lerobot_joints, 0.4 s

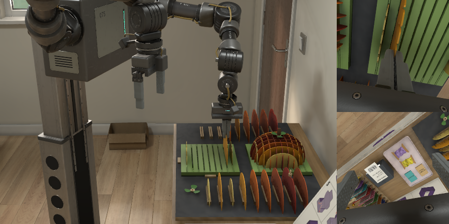R joints 139 45 -131 117 -73 28 154, 454 -355 449, 0 0 -100, 0 100 0, 110. L joints 85 16 -115 90 -63 -5 97, 510 141 129, 0 0 -100, -92 -39 0, 1. Torso joints 884. Base. Camera 984 -1386 888, -39 84 -39, 91 42 -2
{"right_j1.pos": 139.2, "right_j2.pos": 45.2, "right_j3.pos": -130.7, "right_j4.pos": 117.0, "right_j5.pos": -73.1, "right_j6.pos": 27.8, "right_j7.pos": 153.8, "right_grip.pos": 100, "left_j1.pos": 84.7, "left_j2.pos": 15.5, "left_j3.pos": -115.4, "left_j4.pos": 89.5, "left_j5.pos": -63.4, "left_j6.pos": -4.7, "left_j7.pos": 97.2, "left_grip.pos": 1, "t1.pos": 884.4, "forward.pos": 0.0, "left.pos": 0.0, "turn_left.pos": 0.0}

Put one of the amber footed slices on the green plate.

{"right_j1.pos": 139.2, "right_j2.pos": 45.2, "right_j3.pos": -130.6, "right_j4.pos": 117.0, "right_j5.pos": -73.1, "right_j6.pos": 27.9, "right_j7.pos": 153.9, "right_grip.pos": 100, "left_j1.pos": 83.8, "left_j2.pos": 15.3, "left_j3.pos": -115.6, "left_j4.pos": 88.6, "left_j5.pos": -62.8, "left_j6.pos": -5.2, "left_j7.pos": 96.5, "left_grip.pos": 0, "t1.pos": 884.3, "forward.pos": 0.1, "left.pos": 0.0, "turn_left.pos": 0.0}
